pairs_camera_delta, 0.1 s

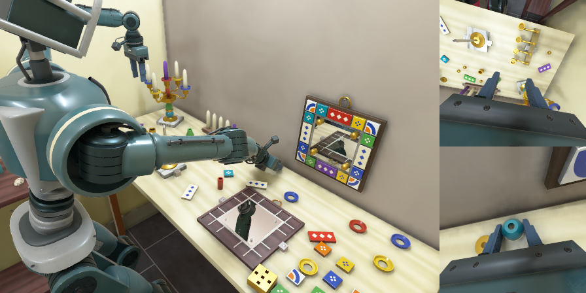R 230 75 1182, 56 28 78, 67 39 -63, 42. L -326 -285 1151, -1 85 53, -67 -40 63, 55. Base. Camera 707, 1 -85 -53

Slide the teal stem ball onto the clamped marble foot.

R: position x=+0 y=-10 z=-7 grip=-5 | L: rotation rx=+0.0 ry=+0.0 rz=+0.0
